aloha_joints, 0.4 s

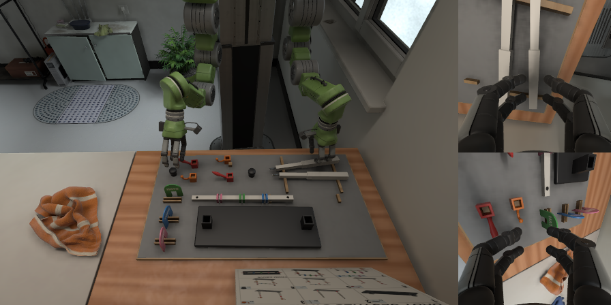R joints 20 -13 49 100 52 -138 47, 500 -350 117, 44 -16 -89, 86 -21 46, 40, tips 18 -28 147, 18 28 147, -18 28 147, -18 -28 147. L joints -5 -10 83 41 57 -150 67, 515 178 81, 0 9 -100, -100 -3 0, 28, tips 18 22 146, 18 -22 146, -18 -22 146, -18 22 146. Torso joints 601. Base. Camera 1071 -220 786, -65 7 -75, 13 99 -2
[-0.094, -0.183, 1.445, 0.715, 0.988, -2.624, 1.170, 0.22, 0.018, 0.022, 0.146, 0.018, -0.022, 0.146, -0.018, -0.022, 0.146, -0.018, 0.022, 0.146, 0.347, -0.231, 0.856, 1.743, 0.913, -2.407, 0.818, 0.32, 0.018, -0.028, 0.147, 0.018, 0.028, 0.147, -0.018, 0.028, 0.147, -0.018, -0.028, 0.147, 0.601, 0.000, 0.000, 0.000]

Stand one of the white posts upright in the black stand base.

[-0.093, -0.184, 1.387, 0.740, 0.927, -2.548, 1.109, 0.22, 0.018, 0.022, 0.146, 0.018, -0.022, 0.146, -0.018, -0.022, 0.146, -0.018, 0.023, 0.146, 0.347, -0.231, 0.852, 1.742, 0.911, -2.404, 0.816, 0.32, 0.018, -0.028, 0.147, 0.018, 0.028, 0.147, -0.018, 0.028, 0.147, -0.018, -0.028, 0.147, 0.602, 0.000, 0.000, 0.000]
